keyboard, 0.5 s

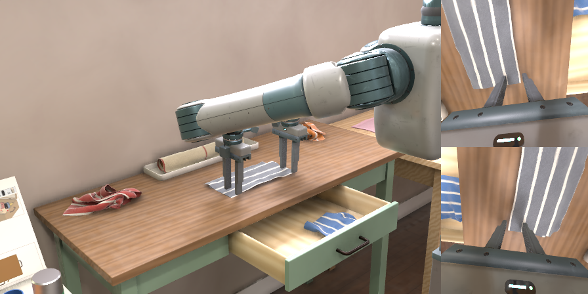R 219 736 1770, -2 100 2, -63 -3 77, 44. L 12 736 1605, -2 100 2, 63 3 -77, 44. Base. Camera 1622, -1 34 94, 100 4 0

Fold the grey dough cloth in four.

R> f2 L> f2 s1
